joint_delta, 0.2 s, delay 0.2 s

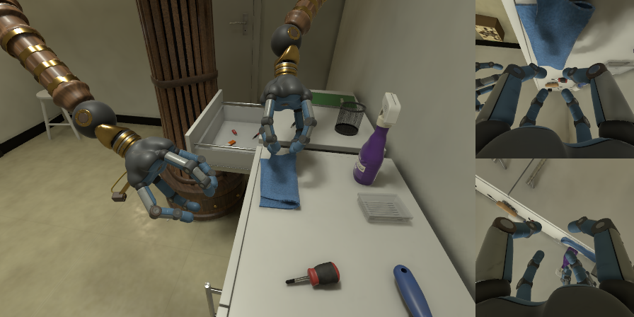R joints 60 85 -129 83 46 11 -44, 840 -377 852, 70 48 -53, -49 86 12, 77, tips 0 -49 179, 49 0 179, 0 48 179, -48 0 179. L joints 12 92 -122 84 49 -29 24, 848 -135 905, 54 -40 -74, 0 88 -48, 50, tips 0 35 179, 35 0 179, 0 -35 179, -35 0 179. Torso joints 353. Camera 1188 -504 1223, -67 45 -59, 56 83 -1

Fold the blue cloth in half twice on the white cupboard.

R530465532520408470378500t500500500i500500500m500500500r500500500 L455490480429570515454500t500500500i500500500m500500500r500500500
